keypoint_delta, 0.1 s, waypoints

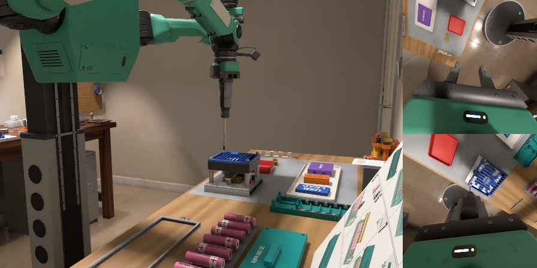R 72 66 1047, -1 100 0, 29 0 -96, 29. L 96 -133 1276, 0 100 -1, -98 0 17, 45. Base. Camera 309, 0 15 99, 100 1 0

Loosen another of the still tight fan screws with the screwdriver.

R500498501507500473494500529 L500500501499500498499499498 B500500500
